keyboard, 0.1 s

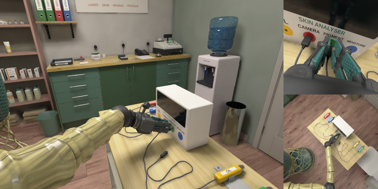R 93 409 621, 82 45 36, 40 0 -92, 14. Camera 483, -1 37 93, 100 3 0

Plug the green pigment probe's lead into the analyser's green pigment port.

> d2 w1 x14
